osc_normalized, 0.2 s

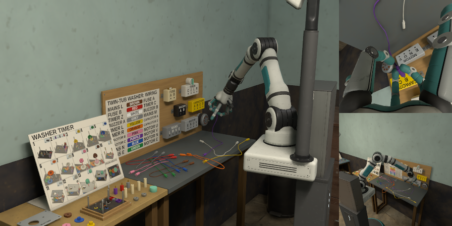R 526 -476 173, 49 -9 -87, 86 -14 50, 19, tips 0 -17 133, 113 -36 129, 11 14 133, -11 14 133, -113 -37 129. Base. Camera -268 1810 721, 42 -88 -22, -90 -43 0

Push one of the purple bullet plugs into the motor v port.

[0.218, -0.134, -0.161, -0.004, -0.054, 0.001, 0.78, 0.000, 0.000, 0.000, 0.000, 0.000, 0.000, 0.000, 0.000, 0.000, 0.000, 0.000, 0.000, 0.000, 0.000, 0.000, 0.000, 0.000, 0.000]
